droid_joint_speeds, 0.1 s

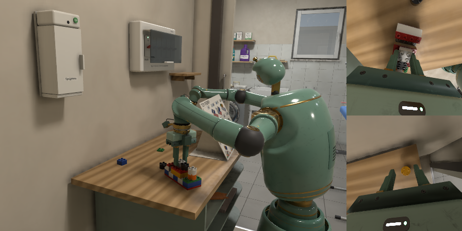R joints 115 20 -94 58 -121 85 9, 762 -161 889, 40 5 -91, 10 -99 -1, 49. L joints 107 102 -75 119 -129 127 -50, 371 496 893, 1 1 -100, -39 -92 -1, 30. Torso joints 156. Base. Camera -151 1340 1276, 54 -82 -20, -83 -56 2

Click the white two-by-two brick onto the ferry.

[0.00, -0.01, 0.00, -0.01, 0.00, 0.00, -0.01, 0.55, -0.01, 0.01, -0.06, 0.01, 0.03, -0.11, 0.06, 0.81, -0.001, 0.000, 0.000, 0.00]
